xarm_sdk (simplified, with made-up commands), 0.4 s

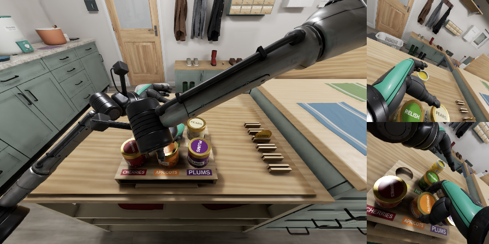R 416 58 118, 1 4 -100, 99 -13 1, 65, tips 13 7 124, 24 86 125, 6 88 126, -10 43 56, -22 42 51. L 587 44 199, 24 -90 -36, -97 -25 -1, 96, tips 15 13 123, 21 -106 124, 4 -107 125, -13 -107 122, -28 -104 102. Base. Head 0 30. Camera 179 0 434, 75 0 -67, 0 -100 0
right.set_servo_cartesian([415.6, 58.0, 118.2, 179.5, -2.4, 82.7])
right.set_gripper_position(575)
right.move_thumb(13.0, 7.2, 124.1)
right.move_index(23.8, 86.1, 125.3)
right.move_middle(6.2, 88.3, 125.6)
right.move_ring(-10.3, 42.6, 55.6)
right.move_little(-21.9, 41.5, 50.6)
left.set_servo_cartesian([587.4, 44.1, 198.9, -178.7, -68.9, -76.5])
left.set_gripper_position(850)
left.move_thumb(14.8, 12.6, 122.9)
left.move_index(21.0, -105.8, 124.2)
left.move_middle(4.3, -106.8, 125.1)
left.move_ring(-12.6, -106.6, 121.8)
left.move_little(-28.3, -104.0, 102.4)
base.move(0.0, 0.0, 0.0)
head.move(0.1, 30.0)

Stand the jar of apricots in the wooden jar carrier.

right.set_servo_cartesian([413.8, 58.3, 128.2, 179.5, -2.3, 82.5])
right.set_gripper_position(629)
right.move_thumb(12.5, 4.6, 124.1)
right.move_index(23.9, 89.9, 125.3)
right.move_middle(6.1, 91.3, 125.7)
right.move_ring(-10.4, 42.9, 55.2)
right.move_little(-21.5, 41.5, 50.7)
left.set_servo_cartesian([587.7, 44.5, 198.9, -178.8, -69.0, -76.5])
left.move_thumb(14.4, 11.7, 122.7)
left.move_index(20.7, -106.7, 123.6)
left.move_middle(4.4, -106.6, 124.7)
left.move_ring(-12.5, -106.6, 121.8)
left.move_little(-28.2, -103.8, 102.9)
